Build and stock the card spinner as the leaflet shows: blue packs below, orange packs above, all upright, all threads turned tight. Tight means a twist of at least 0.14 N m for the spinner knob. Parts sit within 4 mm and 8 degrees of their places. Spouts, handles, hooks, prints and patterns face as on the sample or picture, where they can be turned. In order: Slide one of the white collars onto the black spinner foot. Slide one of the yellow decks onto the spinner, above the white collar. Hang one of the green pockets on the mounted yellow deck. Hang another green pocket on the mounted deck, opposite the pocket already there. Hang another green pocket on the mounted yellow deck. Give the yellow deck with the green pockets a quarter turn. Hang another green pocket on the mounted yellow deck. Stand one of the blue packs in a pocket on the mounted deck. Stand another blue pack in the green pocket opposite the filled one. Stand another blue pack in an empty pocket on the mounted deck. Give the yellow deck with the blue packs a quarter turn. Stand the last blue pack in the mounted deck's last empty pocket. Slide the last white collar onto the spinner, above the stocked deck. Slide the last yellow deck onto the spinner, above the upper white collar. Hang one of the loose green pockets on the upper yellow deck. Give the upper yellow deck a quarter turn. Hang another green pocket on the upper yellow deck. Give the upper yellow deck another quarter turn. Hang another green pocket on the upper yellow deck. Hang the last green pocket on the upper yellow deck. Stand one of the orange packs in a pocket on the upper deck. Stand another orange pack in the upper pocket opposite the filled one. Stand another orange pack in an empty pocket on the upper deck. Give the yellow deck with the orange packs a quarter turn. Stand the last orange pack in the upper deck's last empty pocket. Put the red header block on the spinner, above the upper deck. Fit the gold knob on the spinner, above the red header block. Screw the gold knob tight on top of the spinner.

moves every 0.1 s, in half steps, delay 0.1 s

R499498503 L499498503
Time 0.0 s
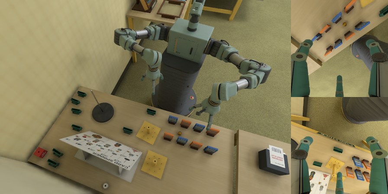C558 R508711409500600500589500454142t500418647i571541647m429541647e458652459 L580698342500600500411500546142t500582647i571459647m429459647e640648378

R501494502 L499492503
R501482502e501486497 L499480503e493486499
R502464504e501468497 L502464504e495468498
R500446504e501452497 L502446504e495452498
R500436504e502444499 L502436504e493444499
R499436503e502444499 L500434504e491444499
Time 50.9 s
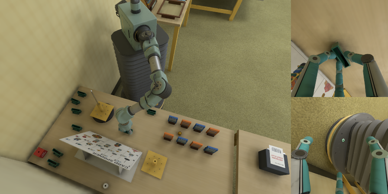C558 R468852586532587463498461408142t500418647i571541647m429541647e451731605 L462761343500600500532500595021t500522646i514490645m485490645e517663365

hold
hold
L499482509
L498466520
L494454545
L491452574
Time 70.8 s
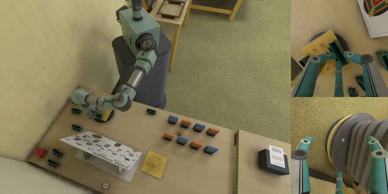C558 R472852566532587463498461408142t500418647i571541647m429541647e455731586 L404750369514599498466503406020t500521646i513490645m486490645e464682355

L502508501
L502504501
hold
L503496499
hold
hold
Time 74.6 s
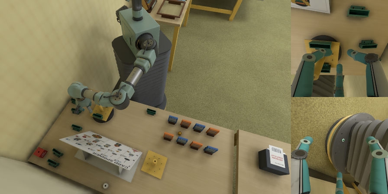C558 R472852566532587463498461408142t500418647i571541647m429541647e455731586 L390737377494600500401494487046t500531647i527485647m473484647e460672355

L451478547490596505500
L447490552490594505500
L446498554490594505500
L444510558489594503500
L442514558486594503500
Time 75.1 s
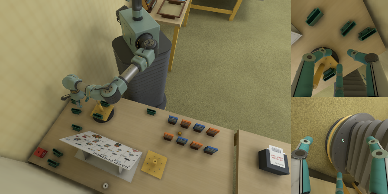C558 R472852566532587463498461408142t500418647i571541647m429541647e455731586 L377735389490599498420493559046t500531647i527485647m473484647e447667362

L442520558486594503500
L442520554486594503500
L443520548486592503500
L446520540486592503500
L448520532484592504500
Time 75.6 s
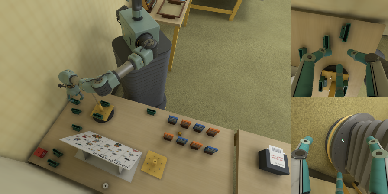C558 R472852566532587462498461408142t500418647i571541647m429541647e455731586 L365740400487599496474500596046t500531647i527485647m473484647e437667372

L452522522485590502500
L457526516485580502500
L466532510487566502500
L481532508492542502500
L495530501
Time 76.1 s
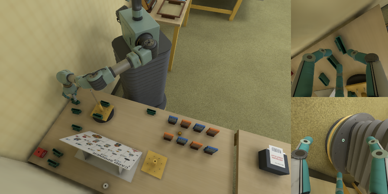C558 R472852566532587462498461408142t500418647i571541647m429541647e455731586 L353747405482598495538512592046t500531647i527485647m473484647e428669384

L501518498
L503508499500500500500
hold
hold
hold
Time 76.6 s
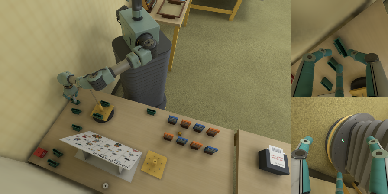C558 R472852566532587462498461408142t500418647i571541647m429541647e455731586 L353750405482598495540512591046t500531647i527485647m473484647e427671385

L504510500499498502500e497518505
L504526500497496501500
L506542501
L504544500
L503538499
L503528499
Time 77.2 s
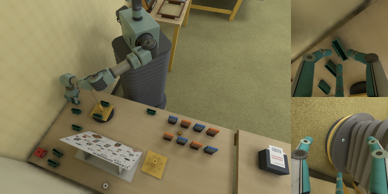C558 R472852566532587462498461408142t500418647i571541647m429541647e455731586 L354758405482598493538513592046t500531647i527485647m473484647e427677387

L504518498
hold
hold
hold
Lt500495500i496502500m504502500
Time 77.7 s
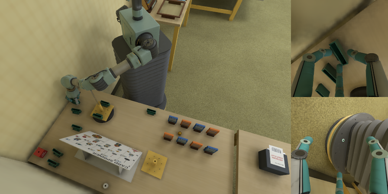C558 R472852566532587462498461408142t500418647i571541647m429541647e455731586 L353760405482598493538513591046t500531647i527485647m473484647e427679388

Lt500487500i489506500m510506500
Lm510506500
Lt500497499i496502499m504502499
Lt500495498i493504497m507504497
Lt500493496i493505496m507505496
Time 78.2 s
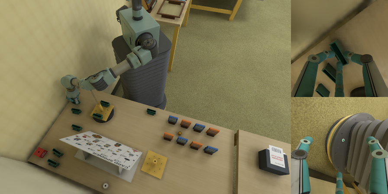C558 R472852566532587462498461408142t500418647i571541647m429541647e455731586 L353760405482598493538513591026t500522647i518489646m482489646e427679388

hold
Lt500493497i497504498m504505498
Li499504499
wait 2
L507480497
L509458496503496499500m502506498
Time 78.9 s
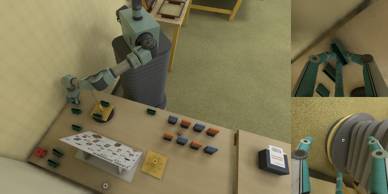C558 R472852566532587462498461408142t500418647i571541647m429541647e455731586 L354760405482598493538513591021t500520646i515490645m484490645e427679388

L516426496504484500500
L530408497507468500500i500504500
L547392503512450500500
L559384503513436501500
L566382500516426500500
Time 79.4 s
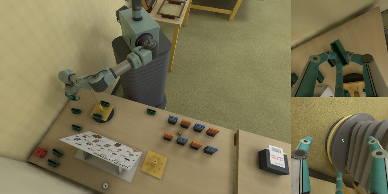C558 R472852566532587463498461408142t500418647i571541647m429541647e455731586 L359743405483598495517508598021t500521646i514491645m484490645e430669380

L567384498516422500500i501504499m502506498
L568386499517422499500e542452453
L569388502517420499500
L570388500517420499500
L571390498515418498500
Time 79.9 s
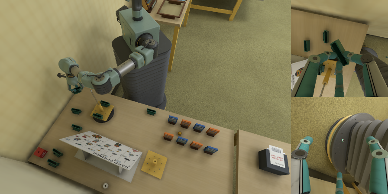C558 R472852566532587462498461408142t500418647i571541647m429541647e455731586 L376714405485599498451495587021t500521646i514491645m484490645e442653366

L575394499516418496500
L577398500515416495500
L581404497515416495500
L585412495515416495500
L592424490515414495500
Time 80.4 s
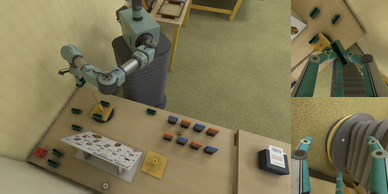C558 R472852566532587462498461408142t500418647i571541647m429541647e455731586 L393692405488599501408489537021t500521646i515491645m484490645e453643359

L598436489513414494500
L604458483513414494500
L605482477511414493500
L598512465511412493500
L586534458512410491500e577554462
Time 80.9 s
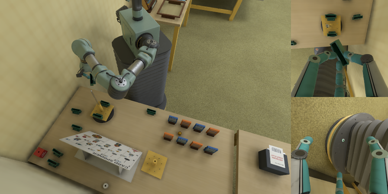C558 R472852566532587462498461408142t500418647i571541647m429541647e455731586 L414683401491600503403492476021t500521646i515491645m484490645e465643352

L573554453512408491500e576566466
L564566448511408490500
L555576444510410492500
L548582443510412492500
L541586443508412491500
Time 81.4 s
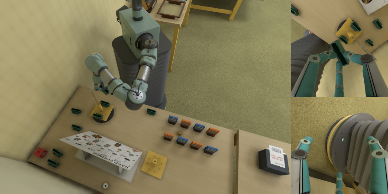C558 R472852566532587463498461408142t500418647i571541647m429541647e455731585 L430699388494600507449503414021t500521646i515491645m484490645e488659344

L537588443507412488500
L530590446507412488500
L522588448507410488500
L515586455507410488500
L504582463504408489500
